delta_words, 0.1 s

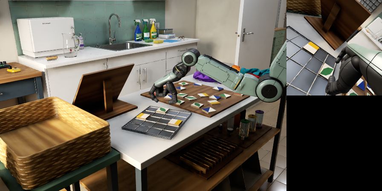R 88 444 1173, 0 100 0, -88 0 48, 31, tips 22 21 130, 21 91 132, 8 53 82, -14 50 73. Base. Camera 488, -1 32 95, 100 2 0

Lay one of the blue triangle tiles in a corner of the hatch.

R right 16 up 14 away 41 cw 3 open 1t500500500i500500500m500499506r500499506 B500500500
